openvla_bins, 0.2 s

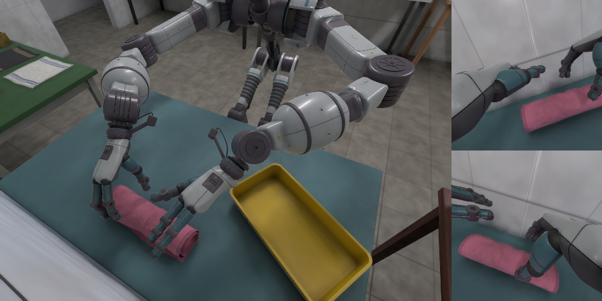R -266 135 633, 24 84 48, -48 53 -70, 92, tips 21 2 153, 30 114 155, 6 114 155. L -110 172 581, -46 71 53, 44 -34 83, 52, tips 98 -95 114, 34 -160 137, 6 -174 139. Base. Camera 676, -3 -65 -76

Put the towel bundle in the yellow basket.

128 128 128 128 128 128 197 128 128 128 128 128 128 128 128 128 128 128 128 128 128 128 246 76 178 139 127 139 133 129 148 133 128 128 128
